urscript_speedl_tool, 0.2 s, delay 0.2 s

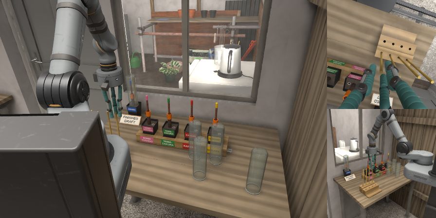R -233 491 867, -2 100 -3, -76 -3 -65, 25. Base. Camera 723, -3 48 87, 100 5 0

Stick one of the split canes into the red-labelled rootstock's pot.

speedl(in_tool([-0.003, 0.000, 0.012, 0.00, 0.00, 0.00]), a=5)
rq_move(242)
set_base([0.000, 0.000, 0.00])
